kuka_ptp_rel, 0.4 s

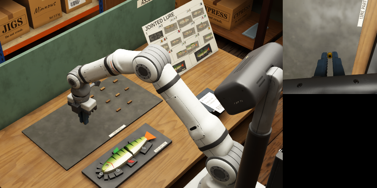R joints -10 42 86 0 52 90, 663 102 93, 0 0 -100, -99 -16 0, 10. Torso joints 471. Base. Camera -351 843 1312, 52 -55 -66, -73 -69 0

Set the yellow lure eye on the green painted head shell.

PTP_REL {A1 -6.35, A2 -10.89, A3 20.95, A4 0.08, A5 -10.07, A6 6.28}
GRIP(7.7)
